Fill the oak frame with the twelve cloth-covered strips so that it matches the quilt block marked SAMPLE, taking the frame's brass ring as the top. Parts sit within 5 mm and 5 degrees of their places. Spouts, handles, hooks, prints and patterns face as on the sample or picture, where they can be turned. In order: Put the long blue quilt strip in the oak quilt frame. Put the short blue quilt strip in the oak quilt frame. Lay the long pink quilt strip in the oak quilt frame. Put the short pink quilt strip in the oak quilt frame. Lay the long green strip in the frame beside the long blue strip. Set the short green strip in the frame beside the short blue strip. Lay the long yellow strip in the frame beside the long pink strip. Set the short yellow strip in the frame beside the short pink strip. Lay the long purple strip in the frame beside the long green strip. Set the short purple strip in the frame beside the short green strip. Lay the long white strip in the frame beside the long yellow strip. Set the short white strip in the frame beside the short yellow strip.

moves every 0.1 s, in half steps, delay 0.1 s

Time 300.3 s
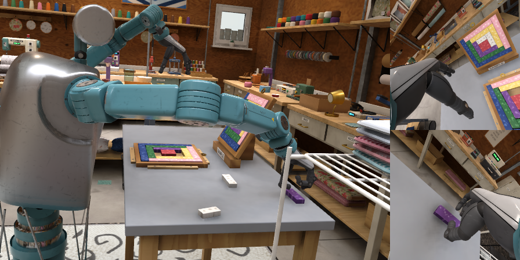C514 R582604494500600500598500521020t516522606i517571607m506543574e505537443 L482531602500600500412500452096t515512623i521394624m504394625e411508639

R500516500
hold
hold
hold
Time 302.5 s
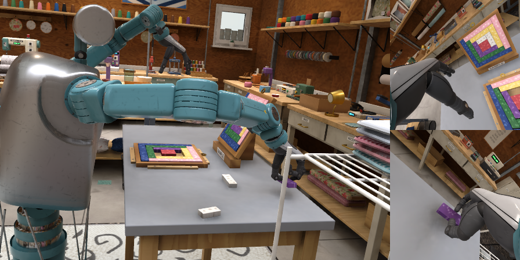C514 R574597499501600500598499520011t518528607i518564608m506543566e503535440 L482531602500600500412500452096t515512623i521394624m504394625e411508639

R411482559
R409492559
R409500559m500501499
R409500559e510484522
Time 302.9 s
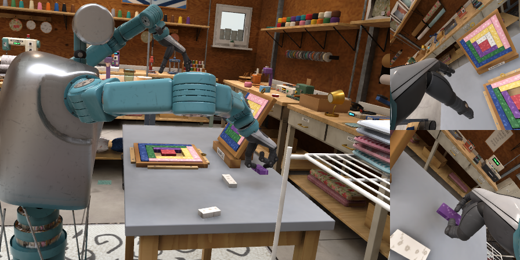C514 R555594511500600501598500520011t518528607i518564608m506544564e502531439 L482531602500600500412500452096t515512623i521394624m504394625e411508639

R409500559e512482532
R409500559501500502500e515484539
R409500559503500501500e517484551
R409500559e518482560
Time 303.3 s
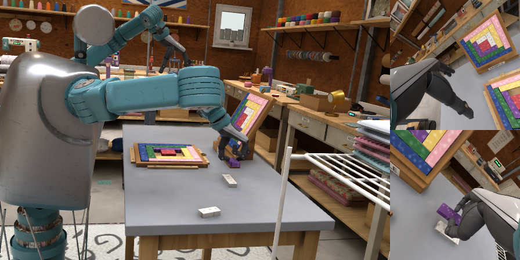C514 R536594524500600501598500520012t518528607i518564608m506544563e505528446 L482531602500600500412500452096t515512623i521394624m504394625e411508639

R409502559e518480572
R409502559
R409500559501500502500
R409500559
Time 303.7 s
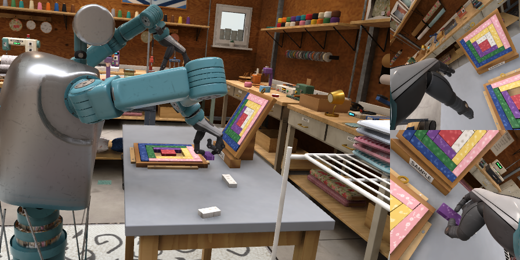C514 R516594537500600502598499520012t518528607i518564608m506544563e508524461 L482531602500600500412500452096t515512623i521394624m504394625e411508639

R409500559e501484602
R409500559e493484607
R409500559e486488607
R409504559503500501500e478496608
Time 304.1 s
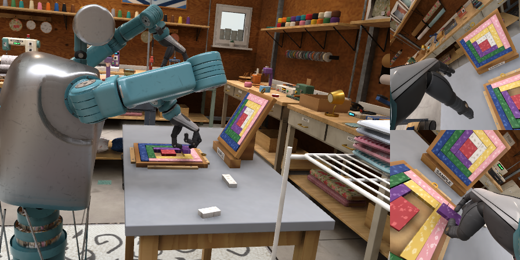C514 R496594550500600502598500520012t518528607i518564608m506544563e509521482 L482530602500600500412500452096t515512623i521394624m504394625e411508639

R414512555
R423518550
R436522541
R455520529
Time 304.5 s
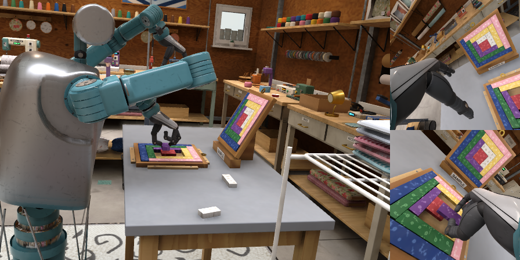C514 R479597561500600503598500520012t518528607i518564608m506544563e503522505 L482531602500600500412500452096t515512623i521394624m504394625e411508639

R476514515
R491506505t499506497
hold
hold
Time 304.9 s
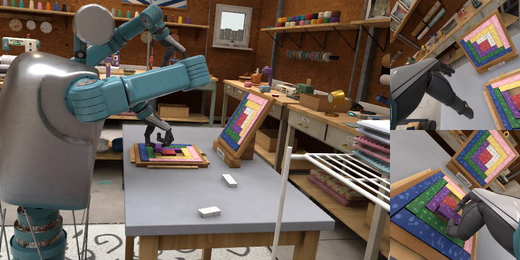C514 R474599564500600503598500520012t518528607i518564608m506544563e500525513 L482531602500600500412500452096t515512623i521394624m504394625e411508639

R501506497508496505500
R501512497515494507500
R501514497512496504500
R500512500
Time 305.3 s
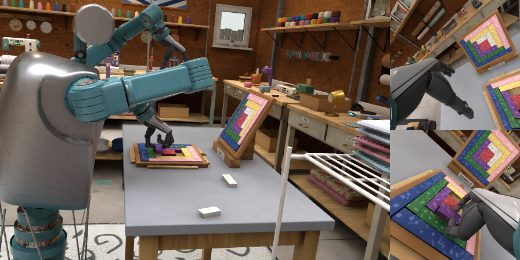C514 R474601564496599510597501523012t517528607i517564608m506544563e502527510 L482531602500600500412500452096t515512623i521394624m504394625e411508639

R500512500
R500512500e498502505
R500512500e498500505
R500508500
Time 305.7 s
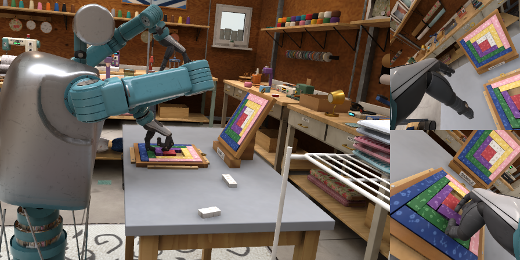C514 R474604564496599511597501523012t517528607i517564608m506544563e503528510 L482531602500600500412500452096t515512623i521394624m504394625e411508639

R500504500
hold
hold
Rt500504498i501494498
Rt500501499i500498499
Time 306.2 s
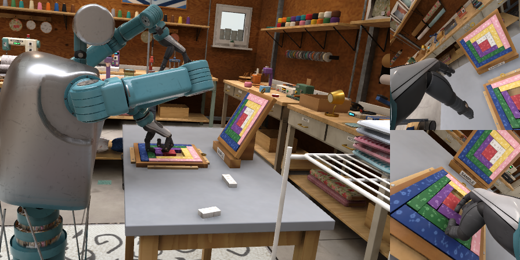C514 R474604564496599511597501523012t517528607i517564608m506544563e502528510 L482531602500600500412500452096t515512623i521394624m504394625e411508639

Rt500499500i500501500
Rt500498500
Rt500497500i500502500
Rt499495500i499506499m500499504
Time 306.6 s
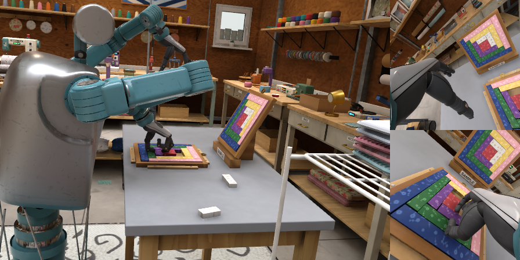C514 R474604564496599511597501523013t517527607i517565608m506544563e502528510 L482531602500600500412500452096t515512623i521394624m504394625e411508639

Rt499497499m500499507
Rm500499507
Rm500500506
R500490500m500500505
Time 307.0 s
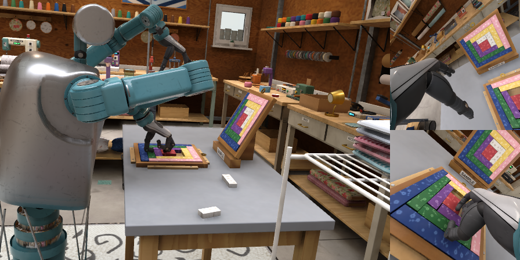C514 R474604564496599511597501523019t516523606i517570607m506543569e502528510 L482531602500600500412500452096t515512623i521394624m504394625e411508639

R502478499t501500500
R515466488
R531460476498500501500
R551464460
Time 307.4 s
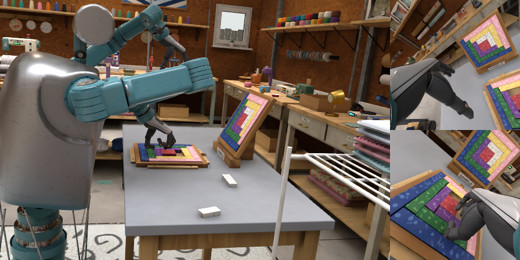C514 R475600563496599511597501523019t517523606i517571607m506543574e503526508 L482531602500600500412500452096t515512623i521394624m504394625e411508639

R566472448496502500500e522476411
R574484441495502498500e520482403
R575494438e514496401
R575500438497500499500
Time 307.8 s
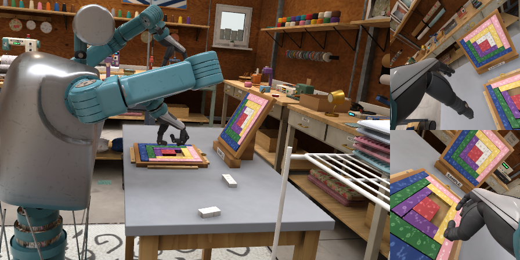C514 R488594553497600508597501522019t517523606i517571607m506543574e508521489 L482531602500600500412500452096t515512623i521394624m504394625e411508639

R577502437495500498500
R578500439495500498500
R578500439495500498500e491510405
R577500437e483510408
